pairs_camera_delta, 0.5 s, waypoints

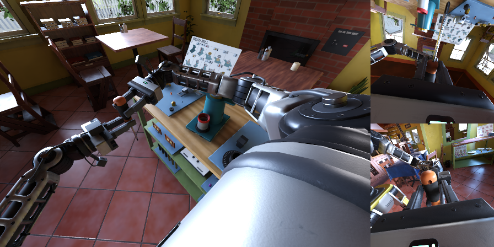R -191 -44 412, -60 69 -40, -79 -45 42, 47. L -187 -11 449, 69 -51 52, -73 -50 47, 27. Base. Head -42 47. Camera 1341, 0 -68 -73

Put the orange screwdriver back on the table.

R: position x=+0 y=+0 z=-1 rotation rx=-5.3 ry=-3.1 rz=+2.9 grip=-26 | L: position x=+0 y=+0 z=+0 rotation rx=-0.1 ry=-0.1 rz=+0.0 grip=-13
